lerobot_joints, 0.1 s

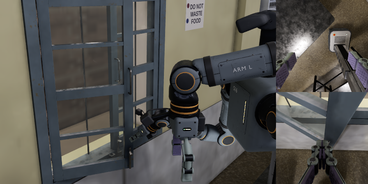R joints -9 15 125 -20 -84 -132, 479 -370 1065, 52 -52 -68, -70 -71 0, 0. L joints 3 142 113 141 -75 14, 402 338 1346, 0 0 -100, 0 -100 0, 106. Torso joints 879. Camera 556 1000 1766, -7 -94 -32, -100 7 0
{"right_j1.pos": -8.9, "right_j2.pos": 15.3, "right_j3.pos": 124.6, "right_j4.pos": -20.1, "right_j5.pos": -83.6, "right_j6.pos": -132.0, "right_grip.pos": 0, "left_j1.pos": 2.9, "left_j2.pos": 142.5, "left_j3.pos": 113.0, "left_j4.pos": 141.0, "left_j5.pos": -74.6, "left_j6.pos": 14.3, "left_grip.pos": 100, "t1.pos": 878.8}

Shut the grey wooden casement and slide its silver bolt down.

{"right_j1.pos": -8.4, "right_j2.pos": 26.8, "right_j3.pos": 122.5, "right_j4.pos": -11.1, "right_j5.pos": -83.7, "right_j6.pos": -125.5, "right_grip.pos": 0, "left_j1.pos": 2.9, "left_j2.pos": 142.3, "left_j3.pos": 113.0, "left_j4.pos": 140.8, "left_j5.pos": -74.7, "left_j6.pos": 14.4, "left_grip.pos": 100, "t1.pos": 878.8}
